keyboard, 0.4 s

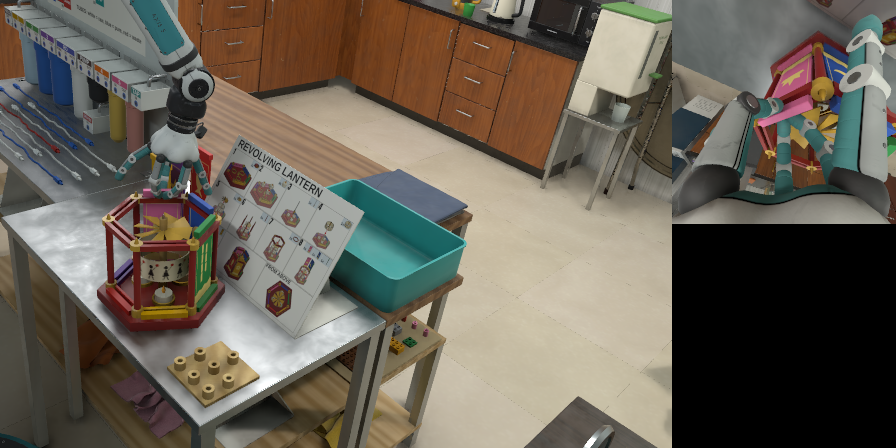R -272 702 1254, -21 98 -5, 25 0 -97, 12, tips 0 -15 146, 99 -32 140, 7 10 145, -8 11 146, -89 -29 145. Base. Camera 1715, 7 50 86, 99 -14 0

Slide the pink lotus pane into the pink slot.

> z18 thumb 0 -7 0 index 10 -3 -9 middle 6 9 1 ring -4 7 1 little -18 -6 -11
